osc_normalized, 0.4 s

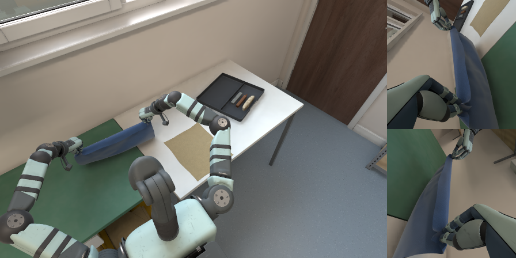R 624 -174 998, 31 -3 -95, 46 88 12, 0, tips 12 32 105, 17 43 106, 3 41 106, -11 39 103. L 625 165 998, 31 3 -95, -46 88 -12, 0, tips 11 -32 105, 17 -42 106, 3 -41 106, -11 -39 103. Base. Camera -192 58 1875, 55 -35 -76, -54 -84 -1

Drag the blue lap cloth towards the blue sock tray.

[-0.402, -0.003, -0.363, -0.027, 0.175, 0.178, 1.00, 0.000, 0.000, 0.000, 0.000, 0.000, 0.000, 0.000, 0.000, 0.000, 0.000, 0.000, 0.000, -0.407, -0.001, -0.366, 0.038, 0.171, -0.181, 1.00, 0.000, 0.000, 0.000, 0.000, 0.000, 0.000, 0.000, 0.000, 0.000, 0.000, 0.000, 0.000, 0.000, 0.000, 0.000]
